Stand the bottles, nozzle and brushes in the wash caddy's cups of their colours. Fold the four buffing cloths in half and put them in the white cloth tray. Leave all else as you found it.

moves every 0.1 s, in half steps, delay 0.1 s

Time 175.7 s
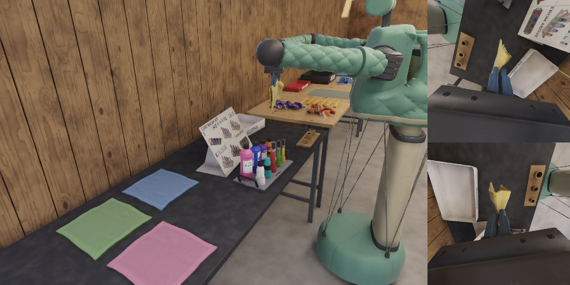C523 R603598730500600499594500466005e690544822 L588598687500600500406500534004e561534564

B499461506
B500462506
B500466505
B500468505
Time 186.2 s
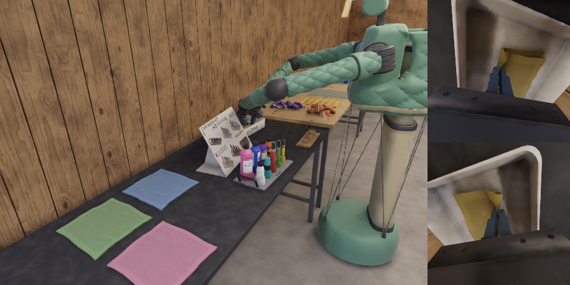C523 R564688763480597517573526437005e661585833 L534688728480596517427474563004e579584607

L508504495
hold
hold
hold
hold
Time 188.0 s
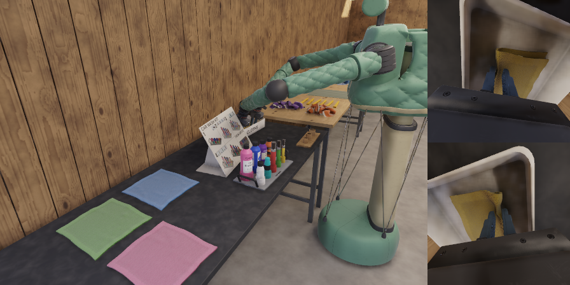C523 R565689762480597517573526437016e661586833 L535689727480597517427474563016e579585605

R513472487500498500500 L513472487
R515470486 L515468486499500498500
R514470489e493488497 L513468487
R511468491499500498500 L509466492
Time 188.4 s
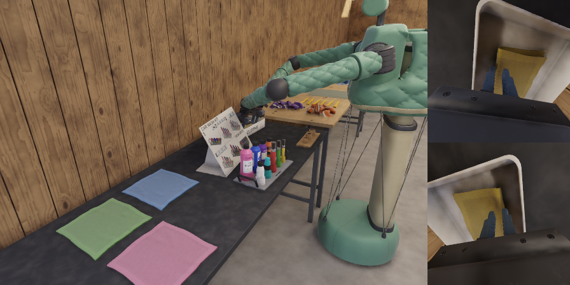C523 R567684760480597517574526438016e662584835 L538684725480597516426474563016e579582602

R507466493 L508466495499500498500
R505466497498500497500 L507468496498500497500
R503464498498500497500 L503464498498500497500
R503464498498500497500 L502464499498500497500
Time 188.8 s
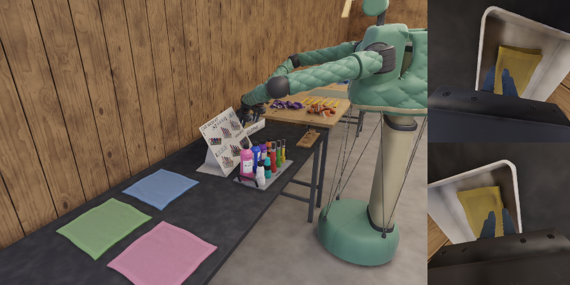C523 R569678759481597516574525438016e662580836 L539678724482597516426476563016e578579600

R505468497498500497500 L503466498498500497500e495484515
R503472498498500497500 L503472498498500497500e496490517
R502478499 L503478498
hold
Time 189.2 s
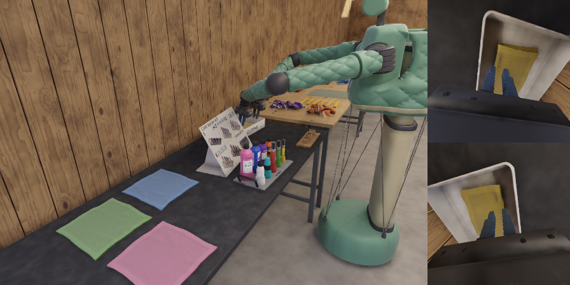C523 R569672758484598514575522437016e663578837 L539672724484598514426479563016e578575600

L501494497
hold
R502496499 L502496499
hold
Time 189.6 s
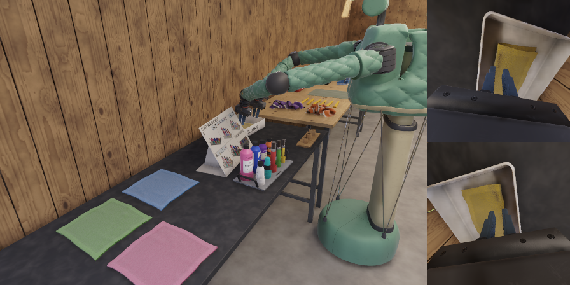C523 R569670758484598514575521437016e663577837 L539670723484598514425479563016e578574599

hold
R503486498499500498530 L503486498497500499530
R503474498 L502474496
R503458501498500497500 L503458498498498497500
R503448501497500495500e496480500 L502448496497498495500
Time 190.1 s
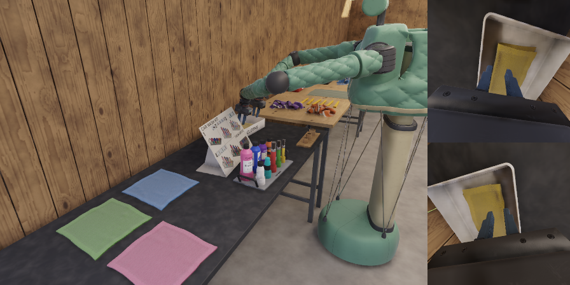C523 R569668758484598513575520437033e663576837 L539668723485598513425480564039e578573599

R503430501494500494500e497472502 L502432496495498496500
R504420500494498494500e497466502 L504420495494498494500
R504414500494498494500 L504414495494498494500
R506414501496498493500 L504414495494498494500e495462515
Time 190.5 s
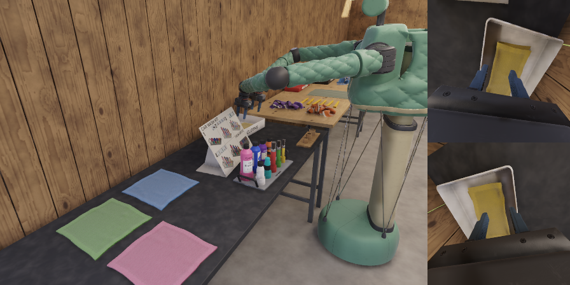C523 R569655759488599510576515437046e664569839 L540656723488599510424484563046e577566599

R504414502496498493500 L503414493493498493500e497464514
R503416501495498492500 L503414493495498492500e496466517
R502414499493498493500 L501414494496498493500
R504418500496498493500 L503418493494498494500
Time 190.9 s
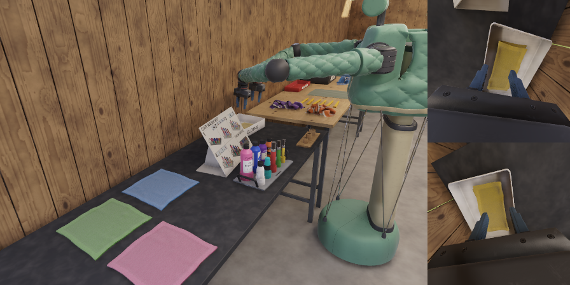C523 R570638759492600506577510437046e666561841 L540638722492600506422491562046e577557598

R503412501496498493500e493470497 L504412495494498494500
R504416500496498493500e491468494 L506416494495498492500e497488518
R504428500496498493500e491476494 L504426495496498493500e498476520
R503438501497498495500e489484493 L503442493497498495500e500472519
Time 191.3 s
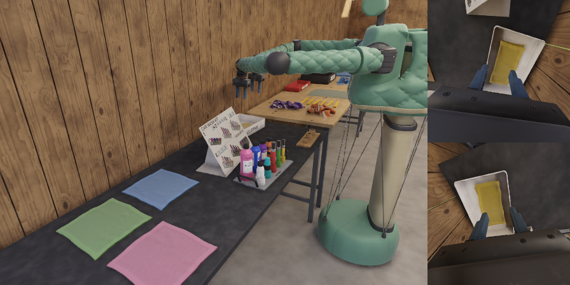C523 R570621760497600502579503439046e667554842 L540621721497600502421496561046e577550598

R503454501498498497500e490492492 L502454496498498497500
R502464499498500497500e490492492 L502464496
R502482499499500498500e486504490 L503482498497500499500
Re491506494
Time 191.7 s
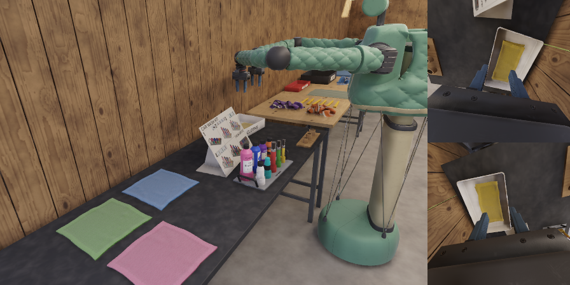C523 R571611760500600500579500439046e667550842 L540612720500600500420500560046e577544599

R503498498 L502496499
hold
hold
hold
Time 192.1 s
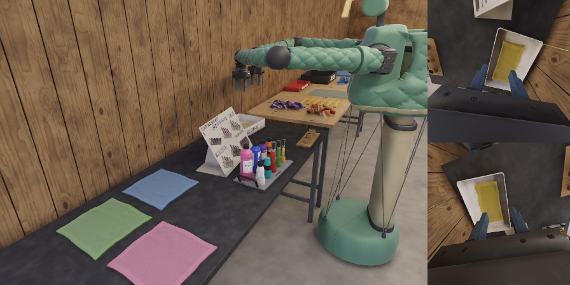C523 R571611760500600500580500439046e667550842 L540611720500600499420500560046e577543599

L502498496
L502500496
hold
R502496496
hold
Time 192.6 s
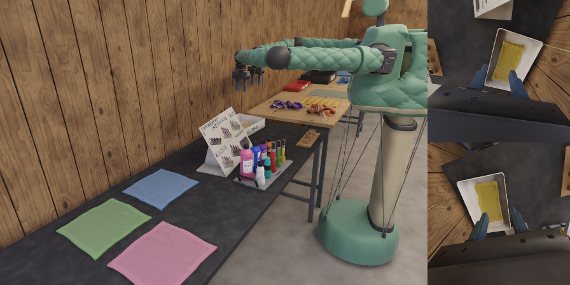C523 R571611760500600500580500439046e667550842 L540611720500600499420501560046e577544599

hold
hold
B501503500
B501506500
B502510500
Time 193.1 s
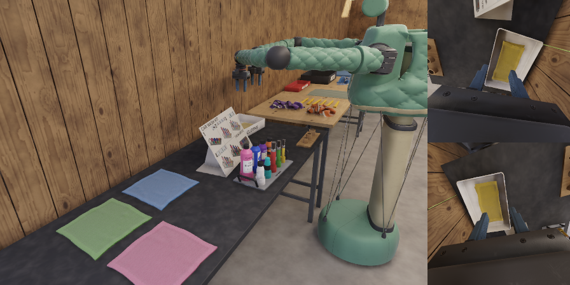C523 R571610760500600500580500439046e667550842 L540611720500600499420500560046e577544599

B502513500
B503516500
B504520500
B505523500
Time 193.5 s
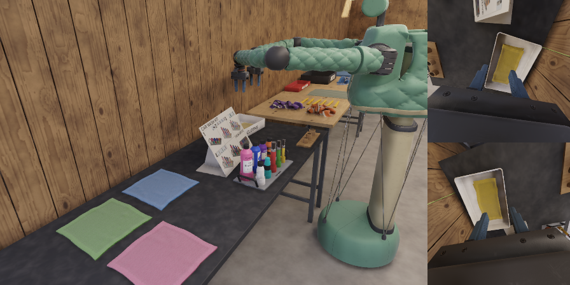C523 R568611755500600500580500439046e664550837 L538611715500600499420501560046e575544594

B505526500
B506530500
B506533500
B507536500
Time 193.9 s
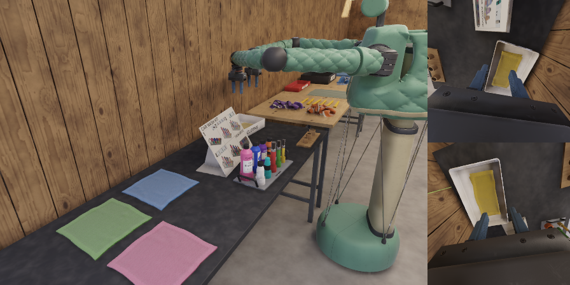C523 R563611746500600500580500439046e659550828 L533611706500600499420501560046e569544585

L502496496 B508539500
B508541500
B508544500
B509547500
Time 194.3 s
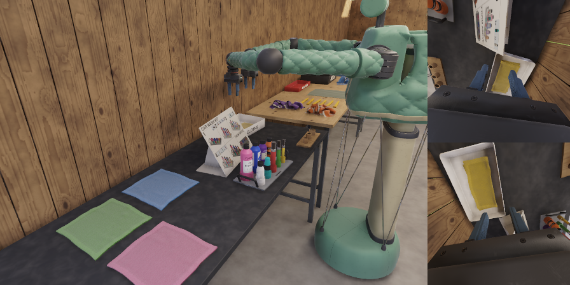C523 R555611732500600500580500439046e651550814 L525611692500600499420500560046e562544571

B510549500
B510552500
B511554500
B511556500
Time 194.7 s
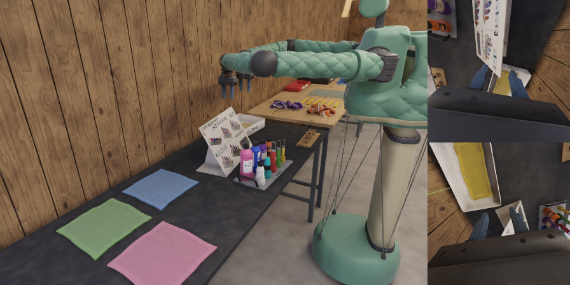C523 R545611714500600500579500439046e641550796 L515611674500600499420500560046e552544553

B512559500
B512560500
B512561500
B512564499
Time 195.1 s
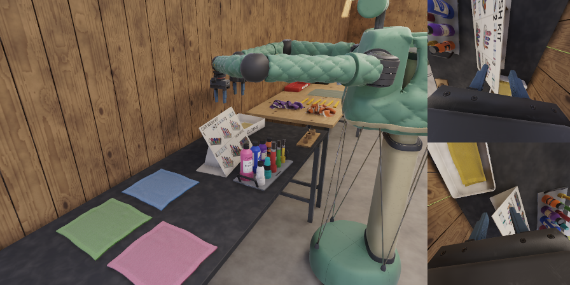C523 R533611693500600500579500439046e629550775 L503611653500600499420500560046e540544532

B512565500
B513567500
B513567500
B513567500
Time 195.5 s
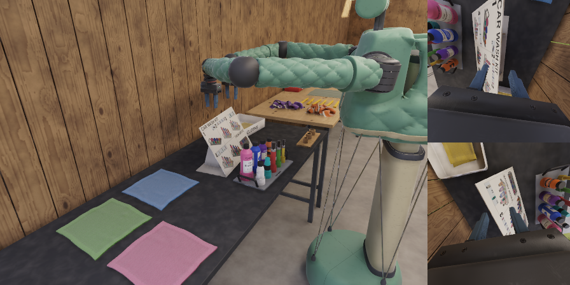C523 R520610669500600500579500439046e616550751 L490611629500600499420500561046e526544508

B514569500
B514571500
B514572500
B514572500
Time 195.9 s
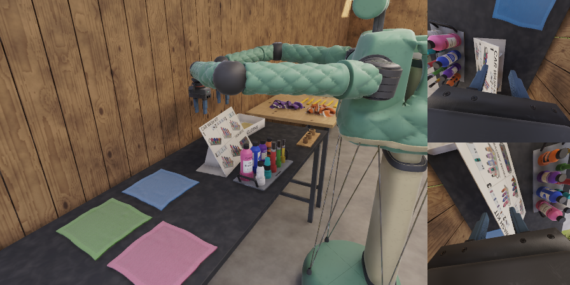C523 R506611644500600500579500439046e602550726 L475611604500600499420500561046e512544483

B514571500
B514572500
R502498499 B514571500
B514571499
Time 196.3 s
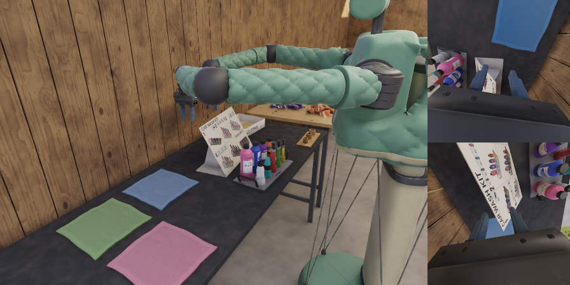C523 R491611617500600500579500439046e588550700 L461611578500600499420500561046e497544457

B514571499
B513569500
B513569500
B513567500
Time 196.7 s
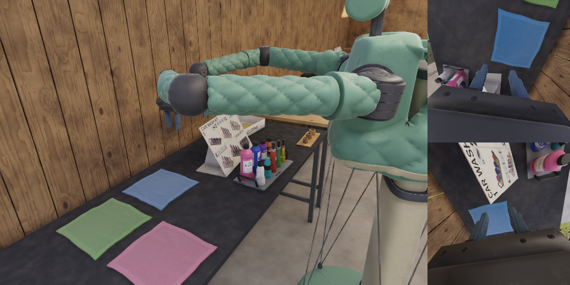C523 R476611592500600500579500439046e573550674 L446611552500600499421501561046e483544431

B513566500
B513565500
B513563500
B512561500
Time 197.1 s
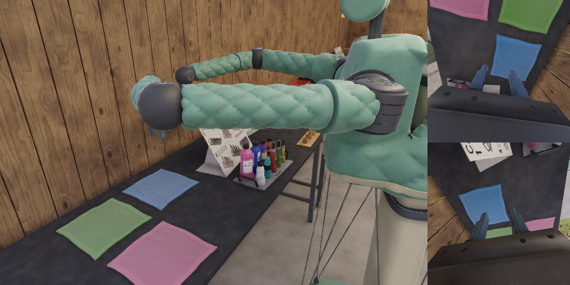C523 R463611567500600500579500439046e560550649 L432611528500600499421500561046e469544407

B512562500
B511558500
B511557500
B511555500
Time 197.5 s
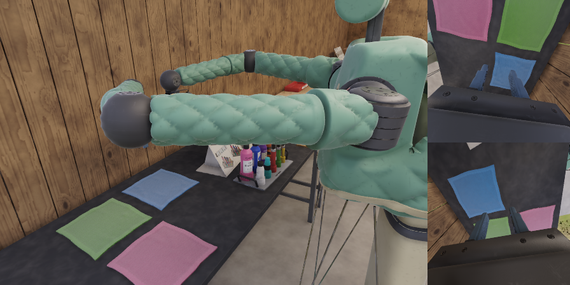C523 R450611545500600500579500439046e547550627 L420611505500600499421500561046e456544384

B510553500
B510550500
B509546500
B509545500
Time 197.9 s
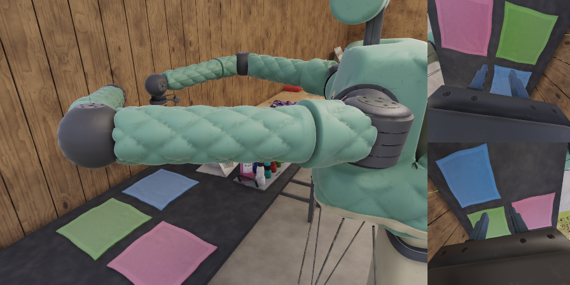C523 R439611526500600500579500439046e536550608 L409611486500600499421500561046e445544365

B508541499
B508538499
B507536500
B506534500
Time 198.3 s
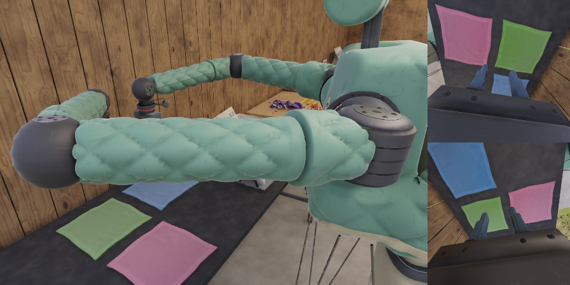C523 R430611510500600500579500439046e528550593 L400611471500600499421500561046e436544350

B506531500
B505527500
B504523500
B504520500
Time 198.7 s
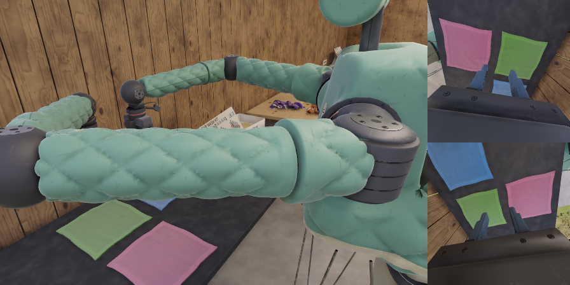C523 R424611499500600500579500439046e521550581 L394611459500600499421500561046e430544338

L505496504500500500500 B504517500
B503514500
L503498501 B502511500
B501507500
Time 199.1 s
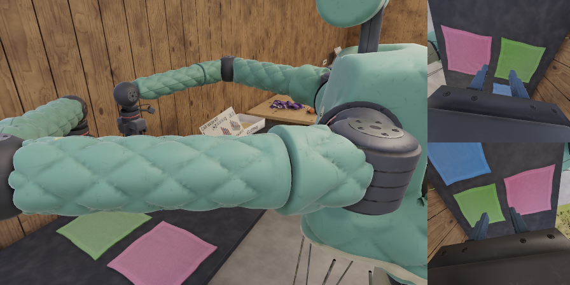C523 R420611493500600500579500439046e517550574 L390611453500600499421501561046e426544332

hold
hold
hold
hold
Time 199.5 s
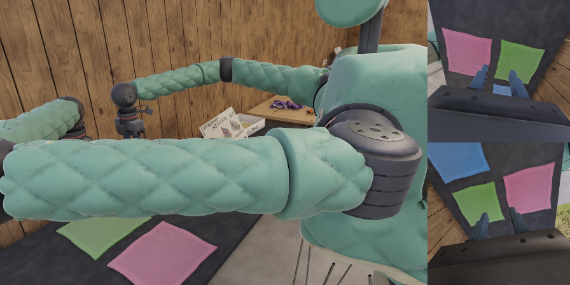C523 R420611491500600500579500439046e516550573 L389611451500600499421500561046e425544330

hold
hold
hold
hold
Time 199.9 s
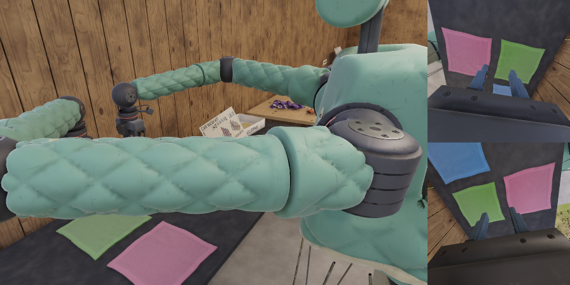C523 R420611491500600500579500439046e516550573 L389611452500600499421501561046e425544330

hold
hold
hold
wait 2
R508508495 L510508494
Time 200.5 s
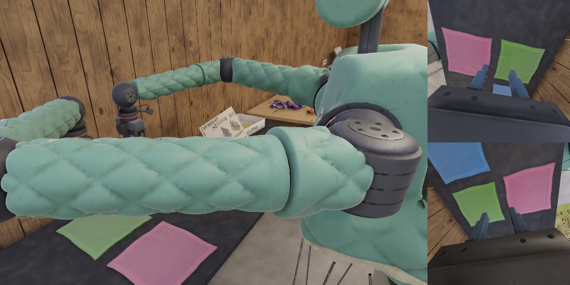C523 R420611491500600500579500439046e517550573 L389611451500600499421501561046e426544330

R517518489 L517518489
R525532484 L524532482
R531542478 L532540480
R539558472500498500500 L540556474
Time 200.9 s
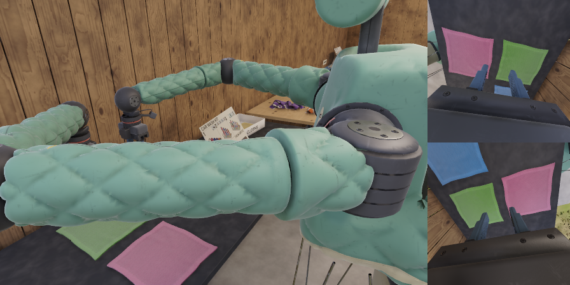C523 R423616489500600500579500439046e517552573 L393616449500600499421500561046e426546328

R546566471e498538497 L547566470502498499500e502536480
R551570468e496536498 L551570468e500520493
R551570468e496538498 L551570468e502538480
R549572469e494542494 L551570468
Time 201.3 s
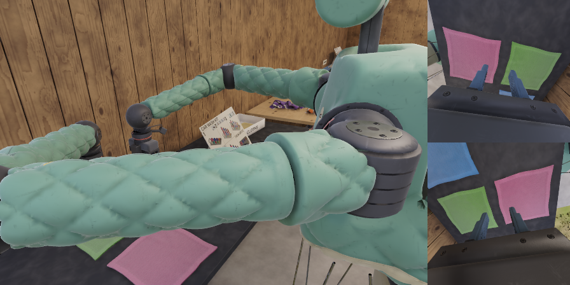C523 R432630483500600500580500440046e518558574 L402630444500600500420500560046e426550322

R549572469 L551574468
R549568469500498500500 L549568469
R550570470 L551572468
R549570469 L549568469
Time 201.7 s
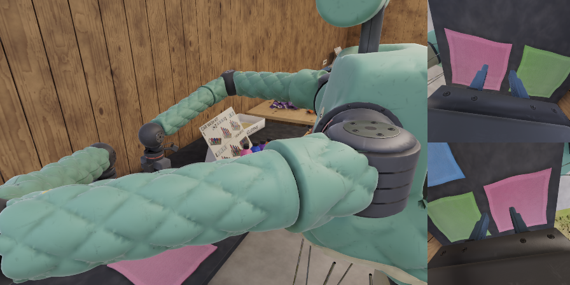C523 R442645477500600500580500440046e519566575 L412645437500600500420500560046e428559316

R549572469e494544490 L551570468500498500500e504542488
R547572470e492542488 L550572470e504540488
R545572474e492544488 L545574474e506540494
R540580477e494550487 L539580475
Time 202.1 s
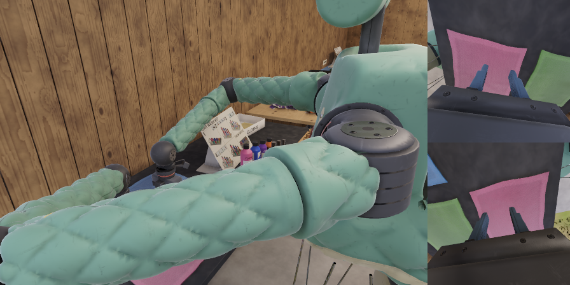C523 R452661471500600500580500440046e519574574 L422661431500600500420500559046e429566311

R529582482 L530580481
R523586488 L524586485
R516584492 L515584490
R510576496 L510576496e501544521
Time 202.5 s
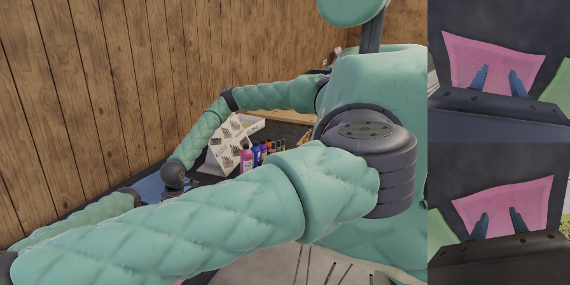C523 R457678468500600500580500440046e518584571 L427679427500600500420500559046e431575310

R503564498 L504564500e500536522
R502546499 L501546502
R504534500 L504532500
R503514501 L502514499
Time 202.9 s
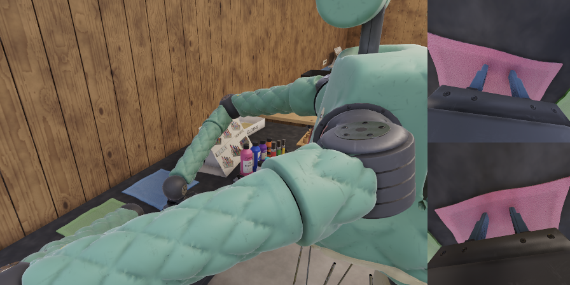C523 R458691467501600500580500440046e518592569 L428692427501600500420501559046e431582312

R502502499e491498494
Re491496494
hold
R503498501
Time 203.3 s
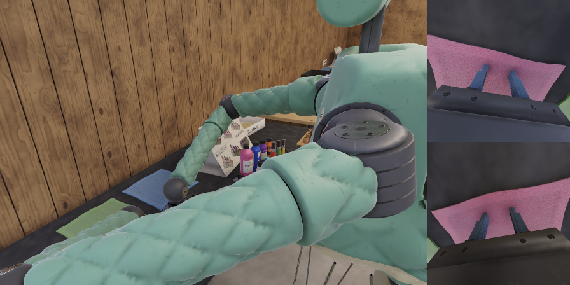C523 R458693467500600500580500440046e518592568 L428693427500600500420500559046e431584313

hold
R501498502
L501496502
hold
hold
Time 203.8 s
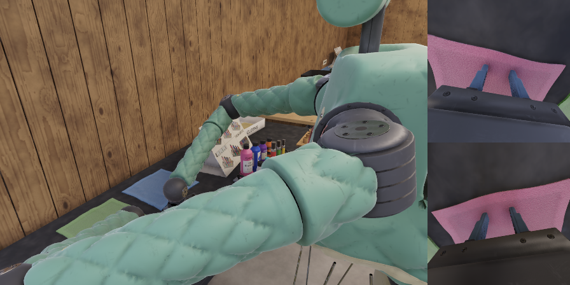C523 R458693467500600500580500440046e518592568 L428693427500600500420500559046e431584313

hold
R503498501 L503498501
R503500501 L503502501
R503502501 L502504499
R502504499 L502504499
R502504499 L502504499
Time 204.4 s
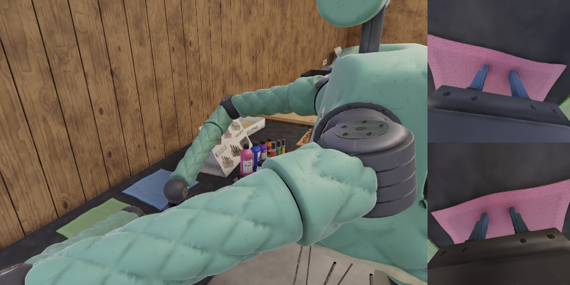C523 R458693468500600500580500440046e518593568 L428693427500600500420500559046e431584313

R502504499
hold
R502504499
R502504499500500500490 L502502499500500500490
R502504499500500500490 L502504499500500500490
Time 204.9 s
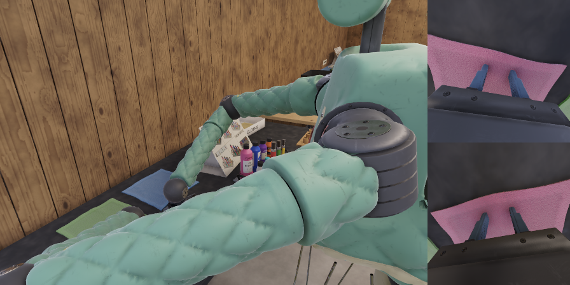C523 R458694468500600500580500440046e518593568 L428694427500600500420500559046e431584313

R502502499500500500490 L502504499500500500490
L503502498
R502504499500500500491 L503502498500500500491
hold
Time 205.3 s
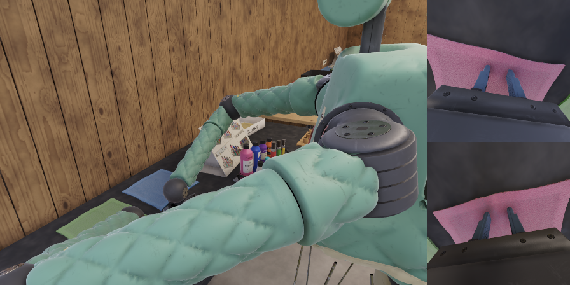C523 R458694468500600500580500440037e518593568 L428694427500600500420500559036e431584313

R503502501
hold
R503502501500500500492 L503502498500500500492
hold
L503504498
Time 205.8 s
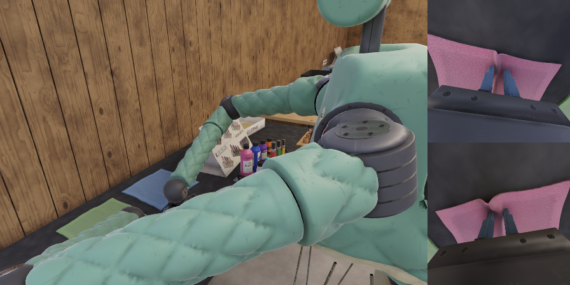C523 R458694468500600500580500440021e518593568 L428694427500600500420500560021e431584313

hold
R502504499500500500490 L503502498500500500490
R502504499500500500490 L503502498500500500490
hold
R503502501 L502504499
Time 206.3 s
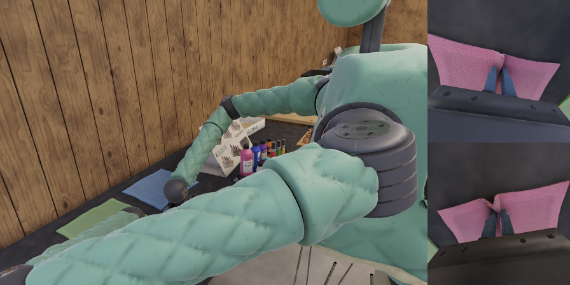C523 R458694468500600500580500440012e518593568 L428694427500600501420499560011e431584313

R503502501500500500494 L502504499498500501494
R502504499500500500494 L502502499498500501494
hold
hold
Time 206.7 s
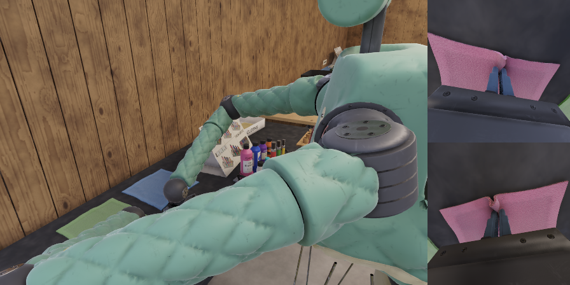C523 R458694467500600500580500441005e518593568 L428694427500600500420500560005e431584313

hold
R503502501500500500490 L502504499500500500490
L502502499
L502502499
hold
